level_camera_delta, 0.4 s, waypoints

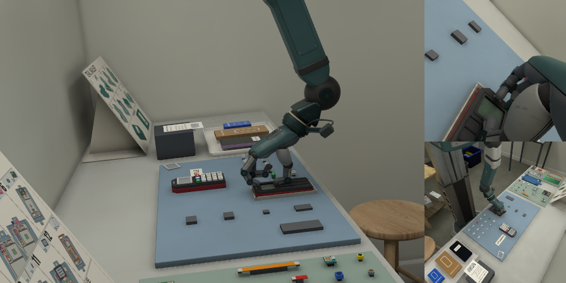R 80 422 1128, -10 99 -1, -99 -10 -6, 16, tips 17 26 104, 17 69 108, 6 43 74. Camera 1249, -2 26 96, 100 9 0

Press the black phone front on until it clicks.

R501516500500500500501t500498503i500500500m500500500
